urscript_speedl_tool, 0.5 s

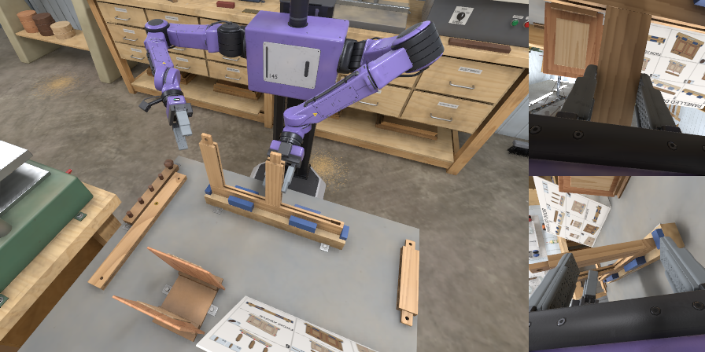R -246 549 592, 31 45 -84, -38 87 33, 94. L 27 588 444, -33 41 -85, 93 0 -36, 45. Base. Camera 752, 0 78 63, 100 1 0

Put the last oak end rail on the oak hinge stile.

speedl(in_tool([0.000, 0.000, 0.000, 0.00, 0.00, 0.00]), a=5) # right
rq_move(0) # right
speedl(in_tool([0.001, 0.001, 0.002, 0.00, 0.01, 0.00]), a=5) # left
rq_move(88) # left
set_base([0.000, 0.000, 0.000])
